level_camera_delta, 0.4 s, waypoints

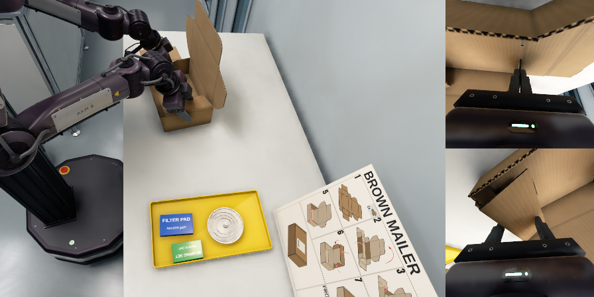R -3 665 580, 42 88 21, -1 -23 97, 65. L -73 694 788, 47 86 19, -38 0 92, 2. Base. Camera 1589, 13 83 54, 99 -16 0

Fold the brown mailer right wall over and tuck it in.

R512537486476461499499 L500502499500501500498 B500500500
